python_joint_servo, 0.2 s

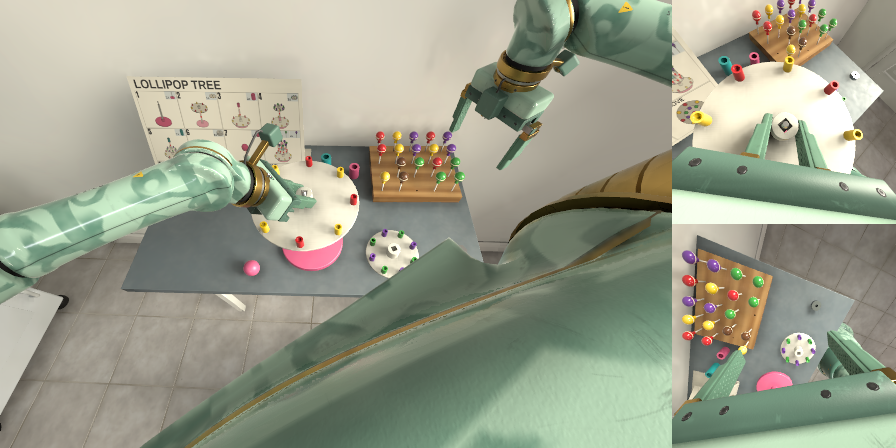R joints 109 104 -104 124 -130 114 -106, 278 -479 278, -2 0 -100, -100 3 2, 110. L joints 78 10 -95 96 84 -50 16, 400 -156 213, 5 -66 -75, -100 -7 -1, 31. Torso joints 397. Base. Head -33 60. Camera 103 -38 637, 42 -28 -86, -55 -83 0
right.servo_j([1.903, 1.821, -1.814, 2.169, -2.272, 1.995, -1.843])
right.gripper.move(0.110)
left.servo_j([1.366, 0.168, -1.656, 1.668, 1.471, -0.873, 0.275])
left.gripper.move(0.031)
torso.move(0.397)
base.move(0.000, 0.000, 0.000)
head.move(-0.583, 1.040)

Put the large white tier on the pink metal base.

left.servo_j([1.366, 0.168, -1.656, 1.667, 1.477, -0.874, 0.271])
left.gripper.move(0.000)
head.move(-0.580, 1.041)
